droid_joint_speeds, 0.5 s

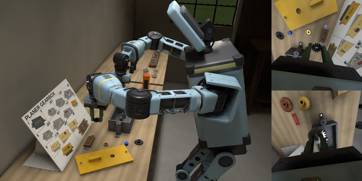R joints 121 21 -108 89 -77 78 -25, 508 -87 161, 1 0 -100, -100 1 -1, 21. L joints 111 33 -97 81 94 -86 136, 563 207 147, 0 1 -100, 100 -2 0, 33. Torso joints 476. Base. Camera 231 1200 815, 13 -89 -44, -99 -16 4

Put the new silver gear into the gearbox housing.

[-0.13, -0.37, 0.01, -0.04, -0.09, -0.10, 0.34, 1.00, 0.00, 0.00, 0.00, 0.00, 0.00, 0.00, 0.00, 1.00, 0.000, 0.000, 0.000, 0.000]
